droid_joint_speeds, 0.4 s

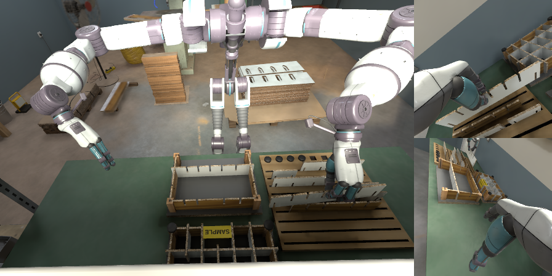R joints 98 86 -82 92 117 -60 -51, 623 -575 187, 0 0 -100, 66 75 0, 119, tips 21 -14 152, 30 130 154, 6 130 155. L joints 121 50 -111 101 57 -54 65, 817 233 189, 6 0 -100, -100 1 -6, 1, tips 21 -47 153, 29 -69 155, 6 -68 154. Torso joints 497. Base. Camera 1139 -123 772, -70 -4 -71, 1 100 -6

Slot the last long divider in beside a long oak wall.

[0.00, 0.00, 0.00, 0.00, 0.00, 0.00, 0.00, 0.00, 0.000, 0.000, 0.000, 0.000, 0.000, 0.000, 0.000, 0.000, 0.000, -0.04, -0.34, 0.06, 0.20, -0.17, -0.32, 0.51, 1.00, 0.000, 0.000, 0.000, 0.000, 0.000, 0.000, 0.000, 0.000, 0.000, 0.001, 0.000, 0.000, 0.000]
